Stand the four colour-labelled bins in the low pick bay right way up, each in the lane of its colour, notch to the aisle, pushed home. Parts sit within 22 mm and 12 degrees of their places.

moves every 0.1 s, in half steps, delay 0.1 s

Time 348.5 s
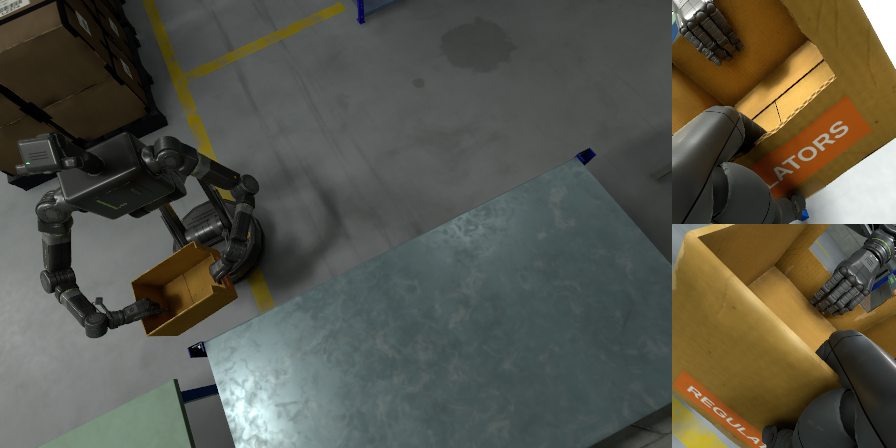C570 R276848286518598503578484561000t514525623i519541622m505539620r488547621l472588610e189812311 L343854323490599490589513543005t516467625i521446626m504447626r488445622l472444609e367827410

Lt500496499i499502499m500501499r500506500l500506500
Rt500520495i500493497m501493495 Lt501485494i499507496m501503497
R500496502t500507498i500498499m500497498 Lt503472488i499512494m501506496l501502499
R500494502t500499500i500501500m500501500 Lt504466483i499515493m501507496r501505497l502503499
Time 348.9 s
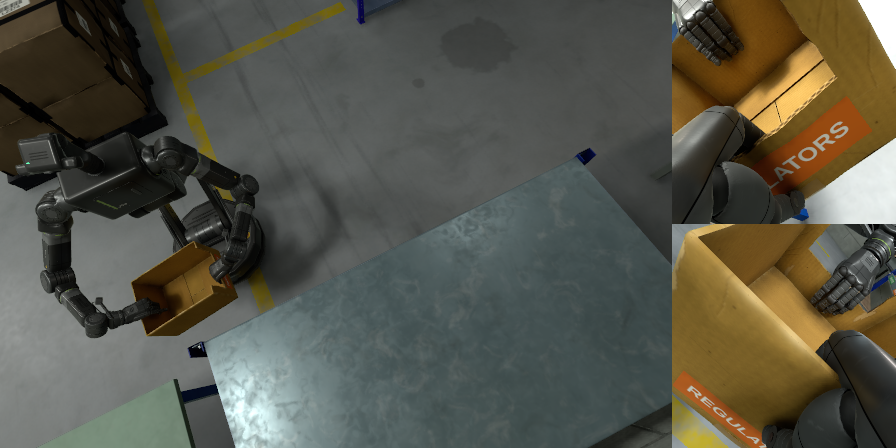C570 R276847286518598503578484561000t514525624i519541622m505539620r488547621l472588610e189812311 L343854323491599490589513543001t516465624i521449624m504449624r488449622l472448610e367827410

Rt500499500r500502500 Lt504468484r501506497
R500494502t500499500i500504501m500502500r500503500l500502499 Lt503468484i498516492m500508496l501502499
R498494502t500499499i500504501m500503500r500504500l500503499 Ll501503499
R498492502t500497499i499513503m500509501r500504499l500507498
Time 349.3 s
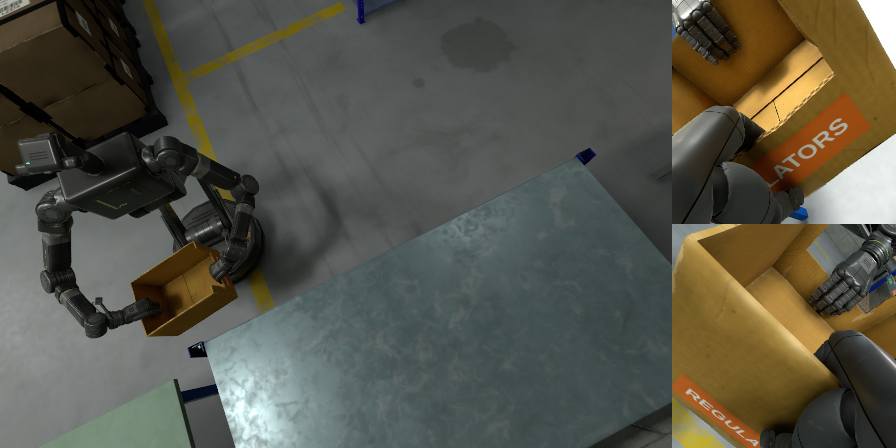C570 R277847286519598503578483561005t514521624i519540622m505541620r488550621l472587610e189812311 L343854323491599490589512543000t516463624i519448624m504449624r488450622l472448609e367827410

R500482502t501493500i500525503m499518503r499514501l499512495 Ll501502499
R500466502t501487501i501528503m499529505r499526502l500510496
R500440502t502481500i501528501m499530504r500526501l500511495
R498420502t501481500i501524500m500527502r500523499
